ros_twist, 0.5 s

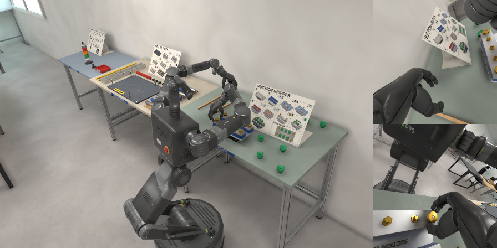R 396 117 951, -1 0 -100, -93 37 1, 37, tips 15 21 124, 24 72 126, 7 73 125, -10 41 66, -21 39 59. L 621 261 1042, 0 -1 -100, -70 71 -1, 47, tips 15 -16 124, 24 -77 125, 6 -77 125, -10 -41 66, -22 -40 59. Base. Camera -577 -1288 2066, 39 74 -55, 85 -52 -11

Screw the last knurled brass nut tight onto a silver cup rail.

right_twist: {linear: {x: 0.001, y: 0.000, z: 0.000}, angular: {x: 0.00, y: 0.00, z: 0.05}}
right_gripper: {position: 0.032}
right_thumb: {thumb_x: 0.000, thumb_y: 0.008, thumb_z: 0.000}
right_index: {index_x: 0.000, index_y: -0.009, index_z: 0.000}
right_middle: {middle_x: 0.000, middle_y: -0.007, middle_z: 0.000}
right_ring: {ring_x: 0.000, ring_y: 0.000, ring_z: 0.000}
right_little: {little_x: 0.000, little_y: 0.000, little_z: 0.000}
left_twist: {linear: {x: 0.000, y: -0.001, z: 0.000}, angular: {x: 0.00, y: 0.00, z: 0.00}}
left_gripper: {position: 0.047}
left_thumb: {thumb_x: 0.000, thumb_y: 0.000, thumb_z: 0.000}
left_index: {index_x: 0.000, index_y: 0.000, index_z: 0.000}
left_middle: {middle_x: 0.000, middle_y: 0.000, middle_z: 0.000}
left_ring: {ring_x: 0.000, ring_y: 0.000, ring_z: 0.000}
left_little: {little_x: 0.000, little_y: 0.000, little_z: 0.000}
cmd_vel: {linear: {x: 0.000, y: 0.000}, angular: {z: 0.000}}
